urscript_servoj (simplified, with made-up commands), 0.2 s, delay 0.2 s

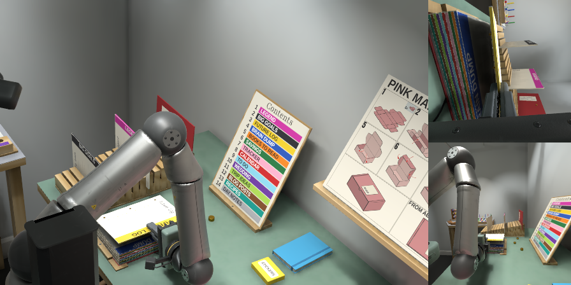R joints 86 52 -21 127 81 98 -90, 164 -358 75, 99 1 -14, 14 0 99, 2. Torso joints 493. Camera -1069 356 1282, 68 -49 -54, -56 -83 6
servoj([1.4930, 0.9067, -0.3652, 2.2221, 1.4178, 1.7186, -1.5705])
rq_move(249)
set_torso([0.493])

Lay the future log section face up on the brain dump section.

servoj([1.4981, 0.9341, -0.3577, 2.2104, 1.4217, 1.7170, -1.5858])
rq_move(254)
